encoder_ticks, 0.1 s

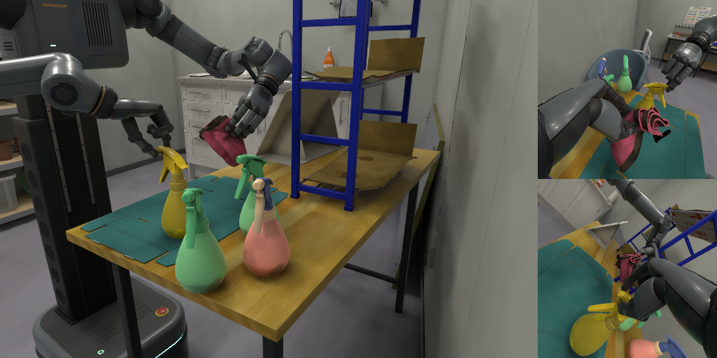R joints 15 54 -38 127 73 -41 -41, 463 -39 202, 27 32 -91, 7 94 35, 10, tips 17 28 123, 25 66 125, 6 44 75, -13 40 67. L joints 21 51 -23 104 97 -67 -2, 508 144 215, -43 -47 -77, -75 67 1, 5, tips 18 -28 124, 24 -50 125, 6 -48 125, -12 -45 120. Torso joints 728. Base. Camera 1148 -534 413, -58 75 -34, 79 61 -1
2221,2659,1613,3496,2876,1583,1583,10,17,28,123,25,66,125,6,44,75,-13,40,67,2284,2631,1790,3228,3156,1283,2028,5,18,-28,124,24,-50,125,6,-48,125,-12,-45,120,728,0,0,2048

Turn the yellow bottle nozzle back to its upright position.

2221,2659,1613,3496,2875,1583,1584,5,17,32,123,24,63,125,6,44,75,-13,40,67,2284,2631,1790,3228,3156,1283,2028,0,18,-45,118,23,-38,120,6,-42,122,-12,-44,119,728,0,0,2048
